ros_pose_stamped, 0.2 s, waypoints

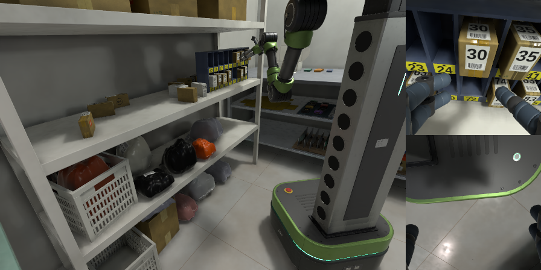R 32 -219 445, 0 0 -100, 100 0 0, 126, tips 0 -75 146, 12 74 147, -12 74 147. L 657 273 1001, 63 60 -49, 69 -72 0, 52, tips 0 35 146, 12 -35 147, -12 -34 147. Base. Camera -777 726 1114, 91 -9 -41, -12 -99 -6
right_pose: {position: {x: 0.0319, y: -0.2188, z: 0.4454}, orientation: {x: -0.708, y: -0.707, z: 0.000, w: 0.001}}
right_gripper: {position: 0.1261}
right_thumb: {thumb_x: 0.0000, thumb_y: -0.0748, thumb_z: 0.1456}
right_index: {index_x: 0.0115, index_y: 0.0736, index_z: 0.1467}
right_middle: {middle_x: -0.0115, middle_y: 0.0736, middle_z: 0.1467}
left_pose: {position: {x: 0.6574, y: 0.2730, z: 1.0006}, orientation: {x: -0.800, y: -0.322, z: -0.471, w: 0.188}}
left_gripper: {position: 0.0517}
left_thumb: {thumb_x: 0.0000, thumb_y: 0.0348, thumb_z: 0.1459}
left_index: {index_x: 0.0115, index_y: -0.0345, index_z: 0.1471}
left_middle: {middle_x: -0.0115, middle_y: -0.0336, middle_z: 0.1468}
base: {forward: 0.0000, left: 0.0000, turn_left: 0.000}

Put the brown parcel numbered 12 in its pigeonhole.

right_pose: {position: {x: 0.0320, y: -0.2190, z: 0.4453}, orientation: {x: -0.708, y: -0.707, z: 0.000, w: 0.000}}
left_pose: {position: {x: 0.6080, y: 0.3345, z: 0.9908}, orientation: {x: -0.822, y: -0.332, z: -0.427, w: 0.177}}
left_gripper: {position: 0.0521}
left_thumb: {thumb_x: 0.0000, thumb_y: 0.0350, thumb_z: 0.1460}
left_index: {index_x: 0.0115, index_y: -0.0347, index_z: 0.1470}
left_middle: {middle_x: -0.0115, middle_y: -0.0340, middle_z: 0.1469}
base: {forward: -0.0001, left: 0.0001, turn_left: 0.000}
